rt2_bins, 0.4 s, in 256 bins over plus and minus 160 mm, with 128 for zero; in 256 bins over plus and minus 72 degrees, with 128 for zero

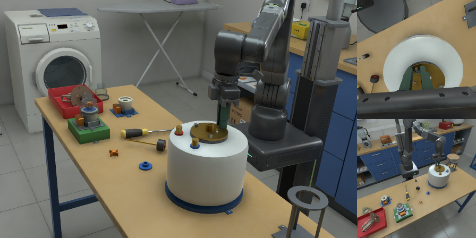R 441 262 215, 0 0 -100, 22 98 0, 16. Camera 1012 1150 698, -40 -82 -42, -91 42 5

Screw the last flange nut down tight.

0 128 128 128 128 128 217 218
